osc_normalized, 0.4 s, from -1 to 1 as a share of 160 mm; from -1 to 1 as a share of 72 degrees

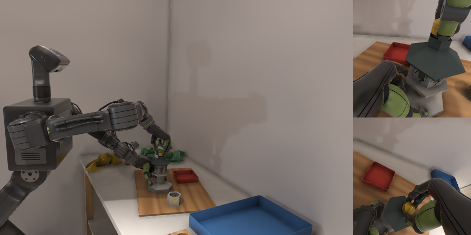R 501 37 185, -2 2 -100, 100 -9 -2, 17, tips 17 31 123, 25 65 126, 5 61 126, -10 43 56, -22 42 51. L 491 58 39, 38 -56 -74, -84 -55 -2, 46, tips 21 -5 124, 18 -90 125, 6 -44 72, -10 -41 64, -21 -39 58. Base. Camera 394 -1138 569, 15 97 -18, 99 -14 3

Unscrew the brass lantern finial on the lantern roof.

[0.005, -0.005, 0.011, 0.015, -0.011, 0.466, 0.91, 0.029, -0.157, 0.061, 0.025, 0.113, 0.037, -0.002, 0.081, 0.038, 0.000, 0.000, 0.000, 0.000, 0.000, 0.000, 0.000, 0.000, 0.000, 0.000, 0.000, 0.000, 0.11, 0.000, 0.000, 0.000, 0.000, 0.000, 0.000, 0.000, 0.000, 0.000, 0.000, 0.000, 0.000, 0.000, 0.000, 0.000, 0.000, 0.000, 0.000]
